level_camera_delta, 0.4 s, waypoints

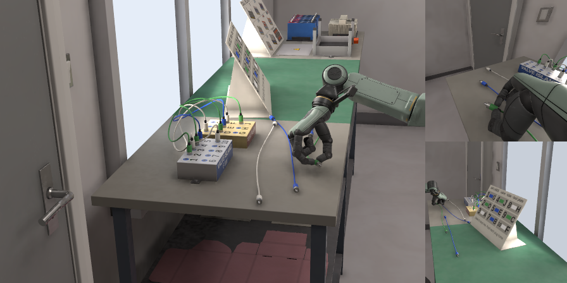R 252 650 1525, 15 88 -46, -95 0 -32, 0, tips 22 41 128, 25 68 131, 9 54 75, -13 52 68. Base. Camera 673, -1 35 94, 100 4 0

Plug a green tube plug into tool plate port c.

R490474560523484510499t503510496i502491495m500500501r500500500 B500500500
